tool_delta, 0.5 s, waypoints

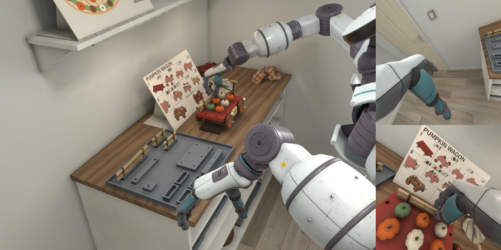R 83 769 1527, -4 100 2, -87 -5 49, 1, tips 22 47 153, 34 69 155, 10 69 155. L 28 629 574, -1 100 0, 100 1 8, 119, tips 21 14 152, 30 -130 154, 6 -130 154. Base. Camera 897, -3 53 85, 100 6 0

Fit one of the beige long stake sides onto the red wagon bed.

R500500504500500500508t500495500i500504500m500504500 L500500500 B500500500
